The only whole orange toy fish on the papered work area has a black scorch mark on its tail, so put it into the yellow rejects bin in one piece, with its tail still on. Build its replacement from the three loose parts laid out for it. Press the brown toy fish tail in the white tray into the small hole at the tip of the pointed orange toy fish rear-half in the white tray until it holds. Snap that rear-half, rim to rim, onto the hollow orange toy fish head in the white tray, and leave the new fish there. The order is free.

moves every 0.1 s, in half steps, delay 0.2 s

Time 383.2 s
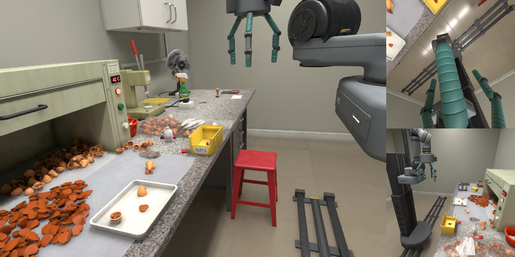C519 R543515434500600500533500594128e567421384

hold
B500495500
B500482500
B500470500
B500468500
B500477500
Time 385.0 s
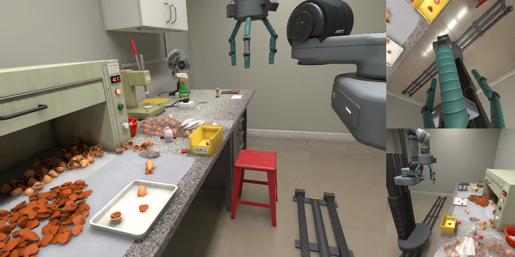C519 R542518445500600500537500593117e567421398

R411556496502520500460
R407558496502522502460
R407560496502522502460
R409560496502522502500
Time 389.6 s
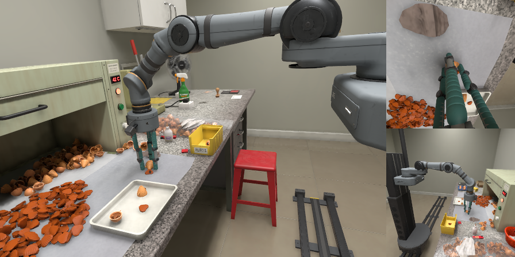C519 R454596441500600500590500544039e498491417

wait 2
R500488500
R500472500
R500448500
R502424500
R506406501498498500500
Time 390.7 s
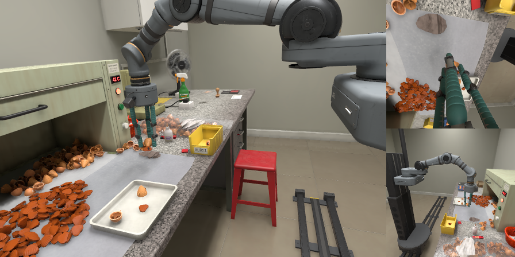C519 R458571444499600500588501547039e503469417

R585494564498480500500
R587502564500480500500
R587502564500480498500
R585500564500478498500
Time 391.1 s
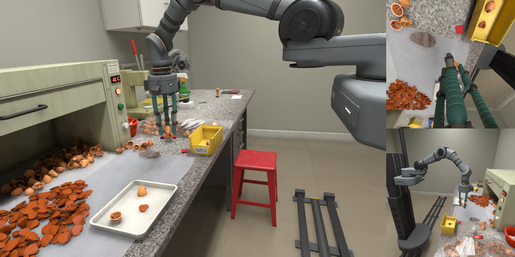C519 R476569458499600500580501560039e513460427

R585500564500480498500
R582504559500482500500
R575508554500482500500
R562518547500484498500
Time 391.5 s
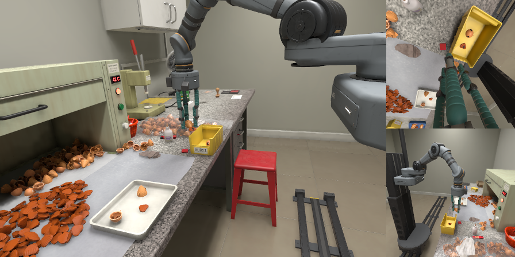C519 R495569471499600500570501571039e525457437

R548530536500488498500
R526532522
R509528506
R498516498
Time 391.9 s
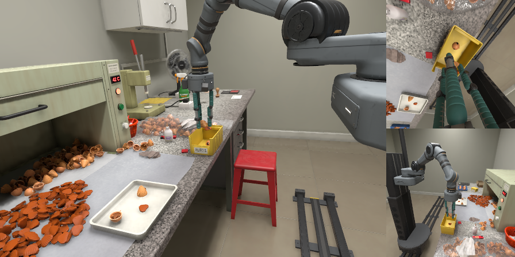C519 R506575480500600500563500578039e530460444

R498504498500500500500
hold
hold
hold
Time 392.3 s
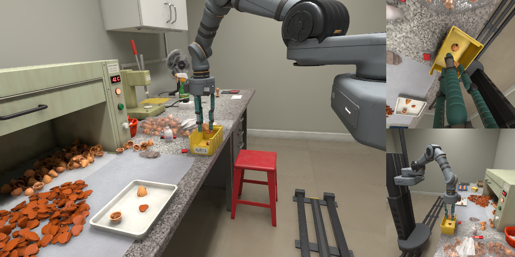C519 R505576479500600500563500578039e530462445

hold
R498510500
R498520500
R496532499
R496540499
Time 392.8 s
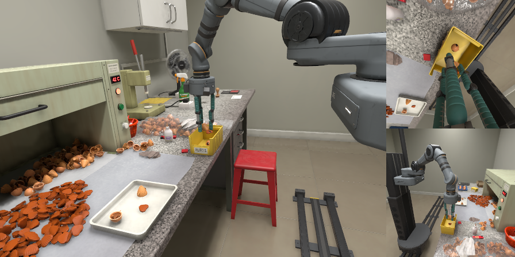C519 R505578479500600500563500577039e529463445

R498546498
R500546500
R500540500
R500532500
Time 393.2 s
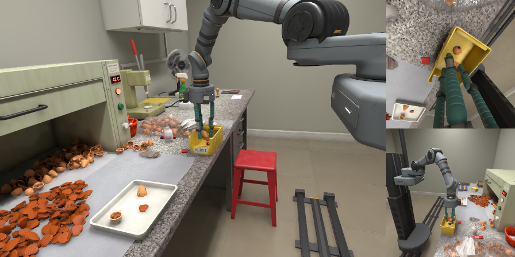C519 R505587479500600499563500577039e528470447

R500522500
R500514500
hold
R500502500
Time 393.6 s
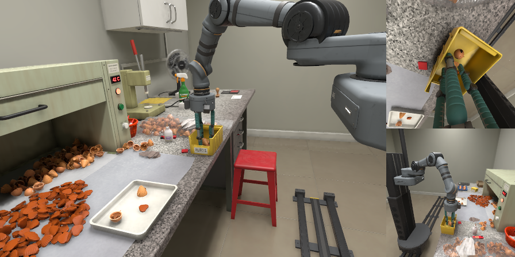C519 R505593479500600500563500578039e527474448

hold
hold
R500502500500500498507
hold
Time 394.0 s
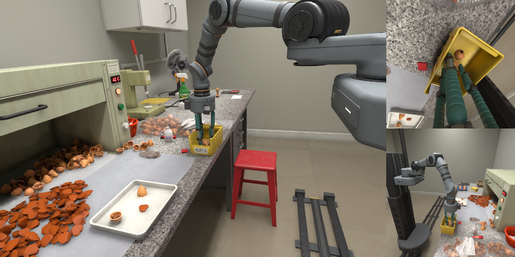C519 R505594479500600500563500577039e527475448

R500502498500500500500
hold
hold
hold
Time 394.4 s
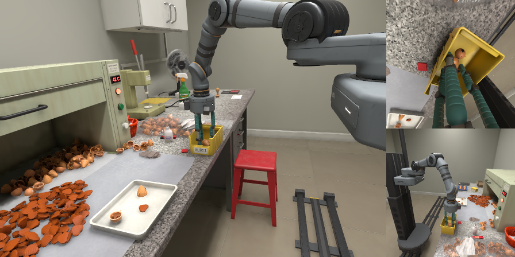C519 R505594479500600500563500577046e527475448

R500486500
R500468500
R500442500
R498422498
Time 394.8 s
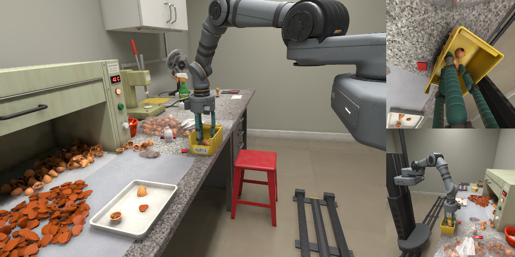C519 R505592479500600500563500577046e527472447

R492412488
R483416472
R464444444
R449474418
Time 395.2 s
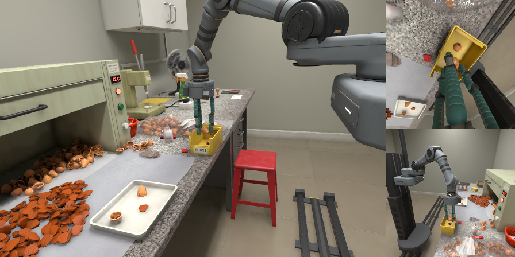C519 R503573476500600500563500577046e529458441

R440494404
R440502404
R442508405500504500500
R441512407500508500500
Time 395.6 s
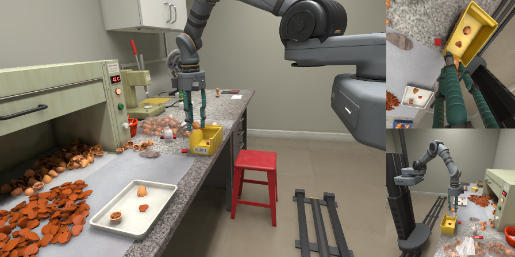C519 R491569457500600500563500578046e520453428

R441514407498508500500
R442516405498508500500
R441516407500508500500
R441514407500508500500
